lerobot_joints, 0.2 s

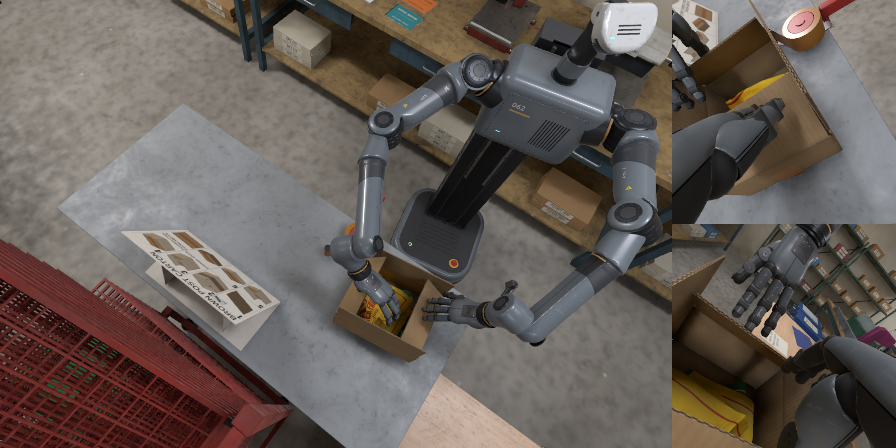R joints 62 48 -56 59 118 -57 -71, 708 -193 187, 16 16 -97, 24 95 20, 96, tips 15 -18 120, 29 106 124, 6 107 125, -18 107 121. L joints 94 30 -123 50 -26 53 107, 642 44 175, -3 29 -96, -9 95 29, 28, tips 58 -103 74, 33 -143 96, 6 -152 103, -22 -145 97. Torso joints 738. Base. Camera 1035 -256 1299, -40 -12 -91, -42 90 7
{"right_j1.pos": 61.8, "right_j2.pos": 48.2, "right_j3.pos": -55.9, "right_j4.pos": 59.2, "right_j5.pos": 118.3, "right_j6.pos": -57.4, "right_j7.pos": -71.1, "right_grip.pos": 100, "right_thumb_x.pos": 15.5, "right_thumb_y.pos": -17.8, "right_thumb_z.pos": 119.9, "right_index_x.pos": 29.0, "right_index_y.pos": 105.7, "right_index_z.pos": 123.6, "right_middle_x.pos": 5.6, "right_middle_y.pos": 107.2, "right_middle_z.pos": 124.6, "right_ring_x.pos": -18.0, "right_ring_y.pos": 106.6, "right_ring_z.pos": 121.1, "left_j1.pos": 94.4, "left_j2.pos": 30.0, "left_j3.pos": -123.1, "left_j4.pos": 50.4, "left_j5.pos": -25.8, "left_j6.pos": 52.6, "left_j7.pos": 107.2, "left_grip.pos": 29, "left_thumb_x.pos": 57.6, "left_thumb_y.pos": -103.1, "left_thumb_z.pos": 73.8, "left_index_x.pos": 33.3, "left_index_y.pos": -142.9, "left_index_z.pos": 96.5, "left_middle_x.pos": 5.6, "left_middle_y.pos": -152.1, "left_middle_z.pos": 102.7, "left_ring_x.pos": -21.9, "left_ring_y.pos": -144.5, "left_ring_z.pos": 96.7, "t1.pos": 738.1, "forward.pos": 0.0, "left.pos": 0.0, "turn_left.pos": 0.0}

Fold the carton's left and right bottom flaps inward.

{"right_j1.pos": 61.4, "right_j2.pos": 47.2, "right_j3.pos": -56.3, "right_j4.pos": 59.8, "right_j5.pos": 117.7, "right_j6.pos": -55.9, "right_j7.pos": -70.3, "right_grip.pos": 94, "right_thumb_x.pos": 19.5, "right_thumb_y.pos": -5.8, "right_thumb_z.pos": 123.9, "right_index_x.pos": 29.4, "right_index_y.pos": 106.4, "right_index_z.pos": 123.6, "right_middle_x.pos": 5.6, "right_middle_y.pos": 107.4, "right_middle_z.pos": 125.0, "right_ring_x.pos": -17.7, "right_ring_y.pos": 107.1, "right_ring_z.pos": 121.3, "left_j1.pos": 93.4, "left_j2.pos": 27.9, "left_j3.pos": -123.2, "left_j4.pos": 48.7, "left_j5.pos": -25.7, "left_j6.pos": 52.1, "left_j7.pos": 107.5, "left_grip.pos": 31, "left_thumb_x.pos": 57.5, "left_thumb_y.pos": -103.2, "left_thumb_z.pos": 73.8, "left_index_x.pos": 33.0, "left_index_y.pos": -142.3, "left_index_z.pos": 96.4, "left_middle_x.pos": 5.6, "left_middle_y.pos": -156.1, "left_middle_z.pos": 97.2, "left_ring_x.pos": -22.2, "left_ring_y.pos": -144.6, "left_ring_z.pos": 96.6, "t1.pos": 738.0, "forward.pos": 0.0, "left.pos": 0.0, "turn_left.pos": 0.0}
